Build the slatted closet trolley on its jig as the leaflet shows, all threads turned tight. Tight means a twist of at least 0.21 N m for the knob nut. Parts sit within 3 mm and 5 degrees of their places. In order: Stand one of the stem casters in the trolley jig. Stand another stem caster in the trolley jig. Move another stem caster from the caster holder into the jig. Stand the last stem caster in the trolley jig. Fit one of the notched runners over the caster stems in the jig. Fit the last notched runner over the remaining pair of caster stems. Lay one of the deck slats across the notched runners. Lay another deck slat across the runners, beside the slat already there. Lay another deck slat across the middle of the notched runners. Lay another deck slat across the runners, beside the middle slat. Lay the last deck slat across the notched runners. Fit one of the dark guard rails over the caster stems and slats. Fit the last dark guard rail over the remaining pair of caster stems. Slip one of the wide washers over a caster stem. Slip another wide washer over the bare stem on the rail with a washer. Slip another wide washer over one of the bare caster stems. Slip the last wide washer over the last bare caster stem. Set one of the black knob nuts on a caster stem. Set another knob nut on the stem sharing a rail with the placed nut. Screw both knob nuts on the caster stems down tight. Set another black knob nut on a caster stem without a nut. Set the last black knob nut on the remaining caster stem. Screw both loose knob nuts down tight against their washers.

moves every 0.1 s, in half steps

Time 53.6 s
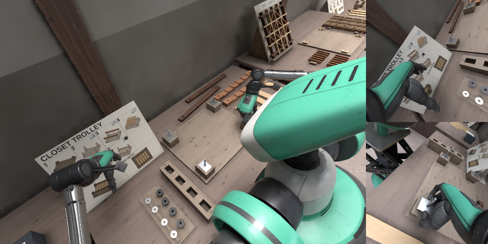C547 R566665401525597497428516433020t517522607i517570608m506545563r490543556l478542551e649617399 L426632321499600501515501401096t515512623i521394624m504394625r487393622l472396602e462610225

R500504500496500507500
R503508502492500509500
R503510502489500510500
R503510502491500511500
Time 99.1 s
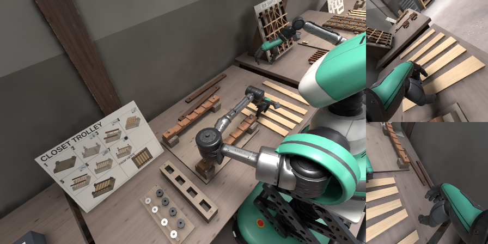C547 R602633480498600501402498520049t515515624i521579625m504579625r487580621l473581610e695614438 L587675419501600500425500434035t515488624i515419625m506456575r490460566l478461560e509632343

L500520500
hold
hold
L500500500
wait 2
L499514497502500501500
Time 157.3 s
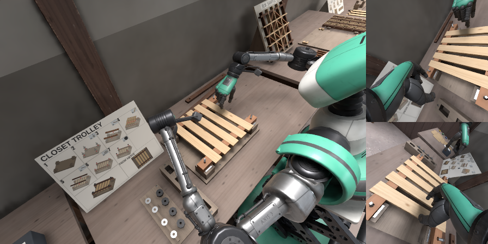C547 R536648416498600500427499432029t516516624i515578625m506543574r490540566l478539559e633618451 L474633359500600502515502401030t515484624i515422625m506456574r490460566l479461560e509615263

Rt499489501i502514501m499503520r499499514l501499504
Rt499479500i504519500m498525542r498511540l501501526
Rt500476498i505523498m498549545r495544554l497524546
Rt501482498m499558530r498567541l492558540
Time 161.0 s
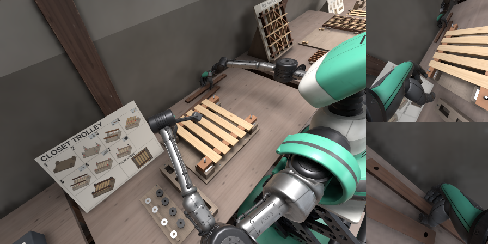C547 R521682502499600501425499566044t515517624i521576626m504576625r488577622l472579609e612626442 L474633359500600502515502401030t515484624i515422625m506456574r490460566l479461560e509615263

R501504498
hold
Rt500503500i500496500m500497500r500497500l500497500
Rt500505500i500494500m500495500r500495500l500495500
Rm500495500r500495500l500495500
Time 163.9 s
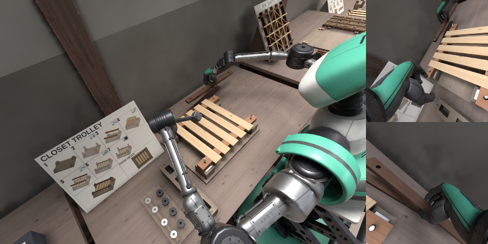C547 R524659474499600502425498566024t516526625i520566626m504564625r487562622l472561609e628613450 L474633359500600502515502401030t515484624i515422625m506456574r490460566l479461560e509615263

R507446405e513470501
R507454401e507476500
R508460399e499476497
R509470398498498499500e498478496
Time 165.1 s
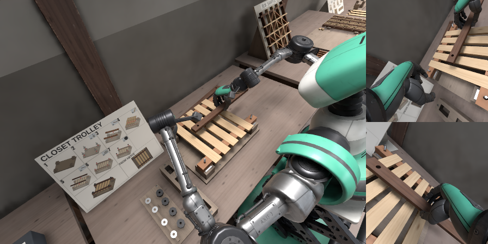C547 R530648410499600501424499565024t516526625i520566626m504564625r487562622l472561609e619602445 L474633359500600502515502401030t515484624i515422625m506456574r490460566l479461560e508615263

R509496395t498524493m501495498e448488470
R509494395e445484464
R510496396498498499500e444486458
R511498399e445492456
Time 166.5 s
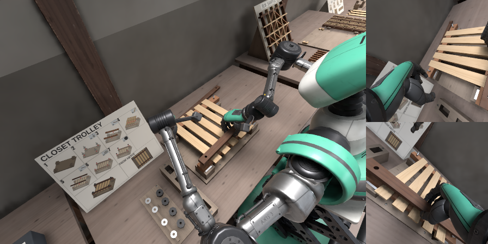C547 R534651372500600500423500564024t515525625i520565626m504564625r487562622l472561609e598599429 L474633359500600502515502401030t515484624i515422625m506456574r490460566l479461560e509615263

R500500500500502500500t500524492i500487496r501495498
R500502500499504502500
R498502499499504502500
R499502502
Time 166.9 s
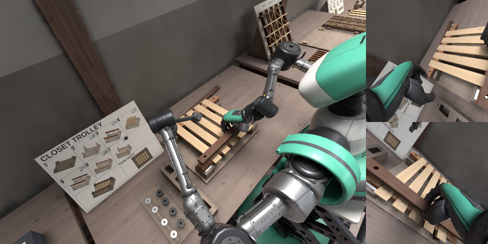C547 R534652372500600499424500565024t515525624i521565626m504564625r487563622l472561609e598599429 L474633359500600502515502401030t515484624i515422625m506456574r490460566l479461560e509615263

R500504500
R500508500
R501508498
R501508498
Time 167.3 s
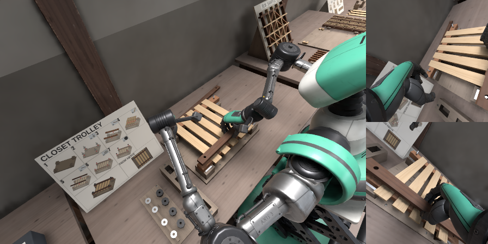C547 R534653372500600499425500566024t515525624i521565626m504565625r487563622l472561609e598600429 L474633359500600502515502401030t515484624i515422625m506456574r490460566l479461560e509615263

R500510500
R500510500
R502506501
hold
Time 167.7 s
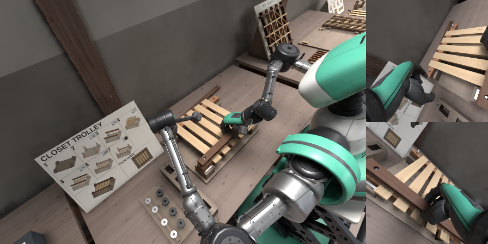C547 R534656372500600499425500566024t515525624i521565626m504564625r487563622l472561609e598601429 L474633359500600502515502401030t515484624i515422625m506456574r490460566l479461560e509615263

hold
hold
R501510498
R503522499499502502500t501524493m500495498
R503522499
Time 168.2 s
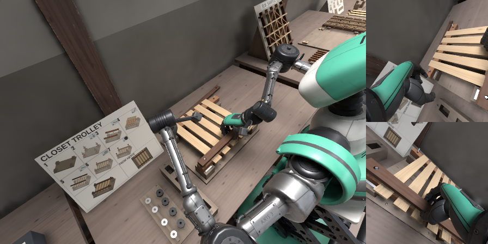C547 R534657372499600499425500566024t515525624i521565626m504564625r487563622l472561609e597602429 L474633359500600502515502401030t515484624i515422625m506456574r490460566l479461560e509615263

R502514501
R500506500
hold
hold
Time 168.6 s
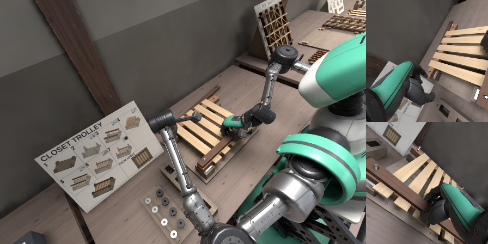C547 R534660372499600499425500566024t515525624i521565626m504564625r487562622l472561609e597603429 L474633359500600502515502401030t515484624i515422625m506456574r490460566l479461560e509615263

hold
Rt500512497i500494498m500498499r500498499
Rt500501500i500499500m500499500r500499500
Rt500499500i500501500m500501500r500501500l500501500
Rt500499500i500502500m500502500r500502500l500502500
Rt500499500i500502500m500503500r500503500l500503500
Rt500498500i500503500m500503500r500503500l500504500
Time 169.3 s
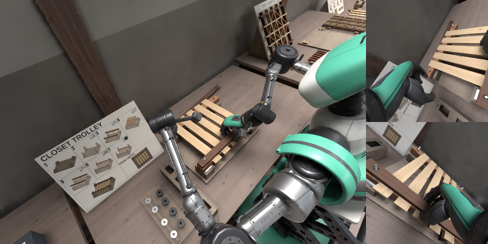C547 R534660372499600499425500566030t515523625i521568626m504567625r487565622l472563609e597603429 L474633359500600502515502401030t515484624i515422625m506456574r490460566l479461560e509615263

Rt500493500i500508500m500508500r500511500l499513500
Rt500495500m500508500l499514500
Rl501511500
hold
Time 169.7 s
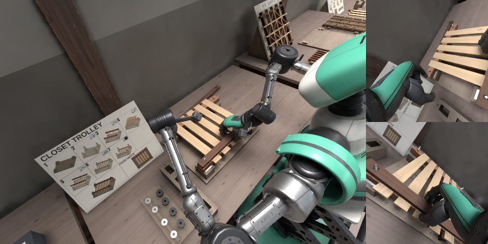C547 R534660372499600499425500566043t515518625i521576626m504575625r487575622l472577609e597603429 L474633359500600502515502401030t515484624i515422625m506456574r490460566l479461560e509615263

Rt500501500
hold
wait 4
R500488500
R502468501
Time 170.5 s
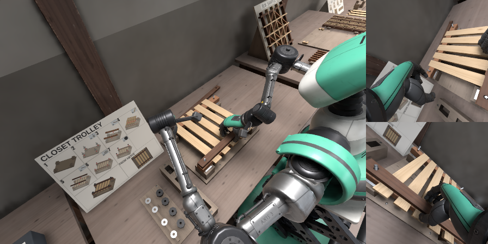C547 R534660372499600499425500566042t515518625i521576626m504576625r487576622l473578609e597603429 L474633359500600502515502401030t515484624i515422625m506456574r490460566l479461560e509615263

R495456520t500499500m500501500r500501500l500501500
R486460553500498500500e532482524
R478476585e545492537
R470494609500496500500e553506544
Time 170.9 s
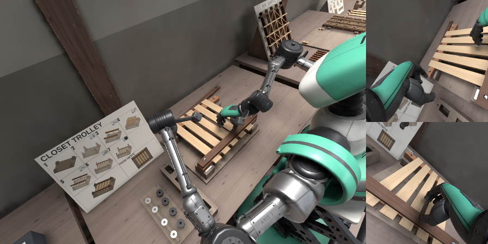C547 R531651382499600499425500566043t515518625i521576626m504576625r487576622l473578609e603600434 L474633359500600502515502401030t515484624i515422625m506456574r490460566l479461560e509615263

R467508618e550514541
R466510623501496498500
R467508621
R467510621500498500500
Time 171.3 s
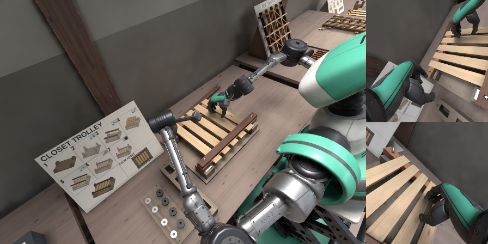C547 R523653408500600499423501563043t515518625i521576626m504577625r487576622l473578609e613604442 L474633359500600502515502401030t515484624i515422625m506456574r490460566l479461560e509615263

R465510622502496501500e529514518
R466510623502496501500e520512513
R466508623e514512508
R466510620499498502500
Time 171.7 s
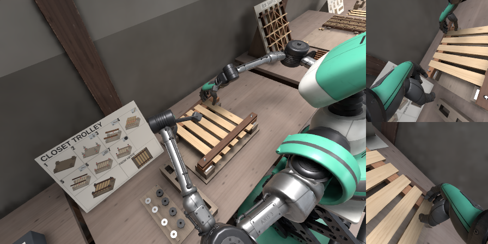C547 R516655434500600500421500562043t515518625i521576626m504577625r487576622l473578609e617607445 L474633359500600502515502401030t515484624i515422625m506456574r490460566l479461560e509615263

R465518617502496501500
R467534614502496501500
R472554595
R479576567e479536492
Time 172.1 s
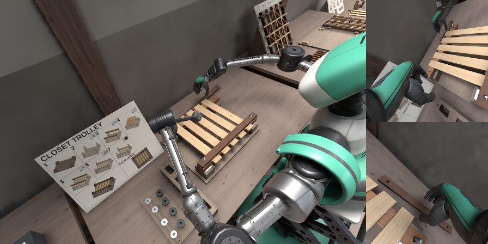C547 R509662458500600500420501560043t515518625i521576626m504577625r487576622l473578609e614613444 L474633359500600502515502401030t515484624i515422625m506456574r490460566l479461560e509615263

R488580538e485534493
R494564517502498501500
R497540505
R498520499
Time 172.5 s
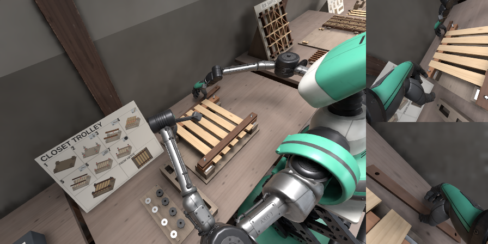C547 R507676464500600500419500559043t515518625i521576626m504577625r487576622l473578609e612619443 L474633359500600502515502401030t515484624i515422625m506456574r490460566l479461560e509615263

hold
R498500499
hold
R501500498
hold
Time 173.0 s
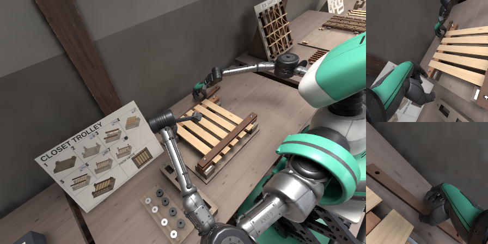C547 R507677464500600500419500559043t515518625i521576626m504577625r487576622l473578609e612620443 L474633359500600502515502401030t515484624i515422625m506456574r490460566l479461560e509615263

hold
hold
R500512500501502503500
R502526501
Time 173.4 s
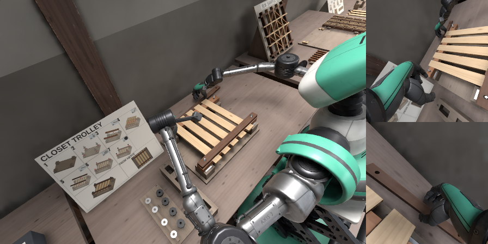C547 R507678464499600501420499560043t515518625i521576626m504577625r487576622l473578609e612620443 L474633359500600502515502401030t515484624i515422625m506456574r490460566l479461560e509615263

R502530501
R500524500
R498512499
hold
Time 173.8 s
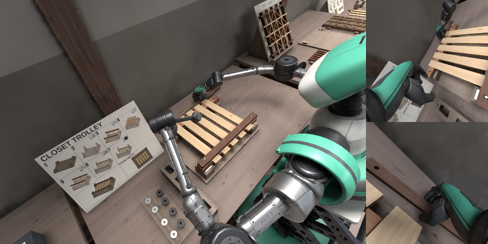C547 R507683464499600501420499560043t515518625i521576626m504577625r487576622l473578609e612623442 L474633359500600502515502401030t515484624i515422625m506456574r490460566l479461560e509615263

hold
Rt500504500i500495500m500497500r500497500l500498500
Rt500506500i500493500m500495500r500495500l500496500
Rt500506500m500495500r500495500l500496500
Rt500506500i500493500m500495500r500494500l500496500
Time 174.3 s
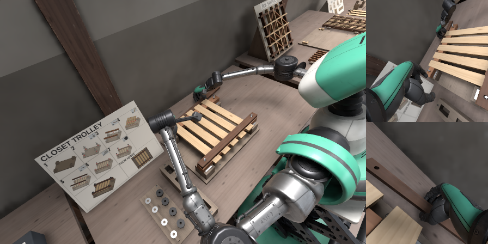C547 R507683464499600501420499560033t515523625i521570626m504572625r487572622l473575609e612623442 L474633359500600502515502401030t515484624i515422625m506456574r490460566l479461560e509615263

Rt500505500i500493500m500495500r500494500l500495500
Rt500505500i500496500m500495500r500494500l500495500
Rt500500499i500499499m500495500r500494500l500495500
Rm500495500r500494500l500495500
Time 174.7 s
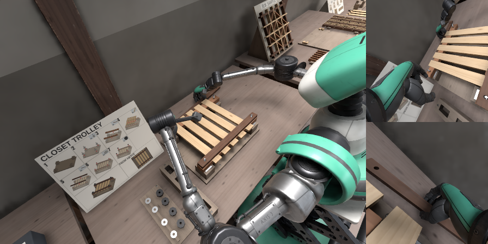C547 R507683464499600501420499560027t515525625i521567626m504567625r487566622l472570609e612623442 L474633359500600502515502401030t515484624i515422625m506456574r490460566l479461560e509615263

Rm500497500r500494500l500495500
Rt501513498i500493499m500499499r500498499l500493500
Rt502523495i500488498m500498499r500498499l500495500
Rt502529492i499486496m500496498r501497499
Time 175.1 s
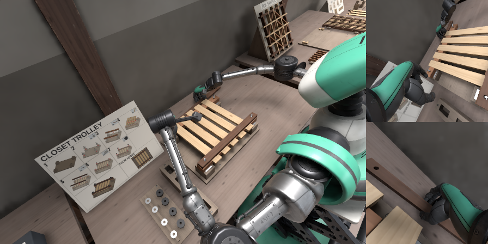C547 R507683464499600501420499560026t515524625i521566626m504565625r487563622l472563609e612623442 L474633359500600502515502401030t515484624i515422625m506456574r490460566l479461560e509615263

Rt502526492i499485496m500495498
Ri499484495m500494498
Rr500495498
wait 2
R501478498
R498452492
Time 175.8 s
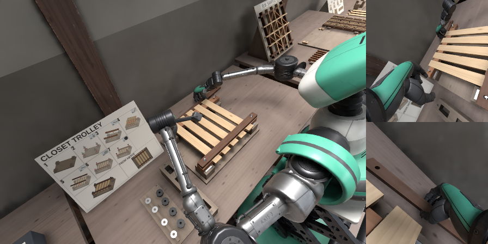C547 R507681464499600501420499560024t516526625i521566626m504565625r487563622l472561609e612623443 L474633359500600502515502401030t515484624i515422625m506456574r490460566l479461560e508615263

R492428474e497462501
R489416458500502500500e490454496
R484410446500504500500e486454492
R481412436e481458486
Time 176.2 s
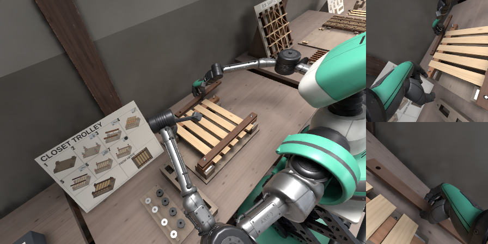C547 R505665456498600501421498561024t516526625i521566626m504565625r487563622l472561609e611614442 L474633359500600502515502401030t515484624i515422625m506456574r490460566l479461560e508615263

R476426424500504500500e473464479
R473442410500504500500t500525492r501497499e467466473
R471458402500504500500
R470464401499506497500
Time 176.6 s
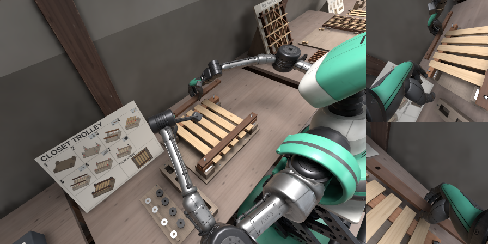C547 R500652438498600501422498563024t516526625i521566626m504565625r487563622l472561609e604607437 L474633359500600502515502401030t515484624i515422625m506456574r490460566l479461560e509615263

R471468402498506499500
R473478408500504500500
R481498432
R489516458500502500500
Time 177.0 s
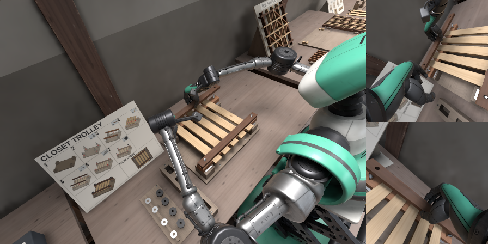C547 R494648419499600500424499565024t515526625i521566626m504565625r487563622l472561609e596605428 L474633359500600502515502401030t515484624i515422625m506456574r490460566l479461560e509615263

R494518482
R499508494
R500502500
hold
